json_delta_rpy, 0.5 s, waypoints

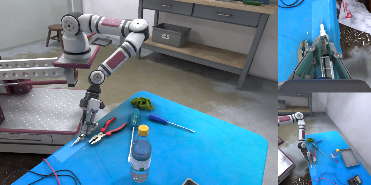R 511 -511 29, -15 -63 -76, -76 57 -32, 17. Camera 727 -1225 680, 3 85 -52, 100 0 6

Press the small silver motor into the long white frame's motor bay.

{"arm": {"position": {"x": -1.4, "y": -1.4, "z": 4.8}, "rotation": {"roll": 6.1, "pitch": -4.1, "yaw": 1.1}, "grip": 0.10}}
